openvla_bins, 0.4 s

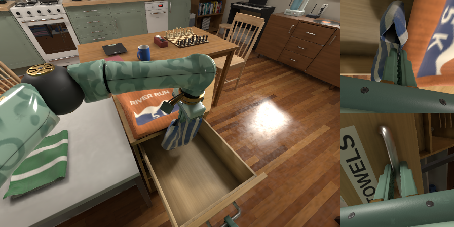R 195 364 461, -41 -35 84, 17 88 45, 12. L 42 16 492, -10 53 84, -43 -78 45, 3. Base. Head 0 46. Camera 1219, 0 -70 -72

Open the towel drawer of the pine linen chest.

128 128 128 128 128 128 14 125 133 144 129 125 125 0 128 128 128 128 128
